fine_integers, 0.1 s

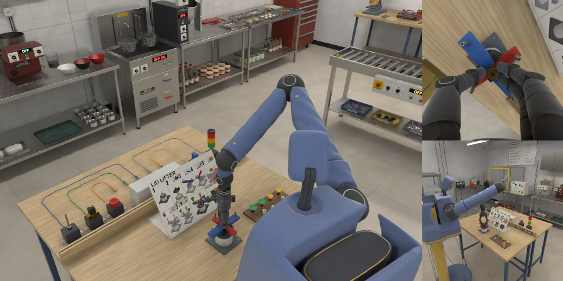R 532 -33 136, 2 -2 -100, 87 -49 3, 22, tips 0 -26 177, 15 17 178, -15 21 178. Base. Camera -509 672 1372, 72 -44 -53, -53 -85 -1
53167,-3338,13570,26910,15665,196,2232,0,-2574,17658,1517,1748,17771,-1517,2067,17789,0,0,0

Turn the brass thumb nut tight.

53165,-3369,13555,29080,11125,113,2148,0,-2576,17645,1517,1348,17772,-1517,2193,17778,-1,0,3
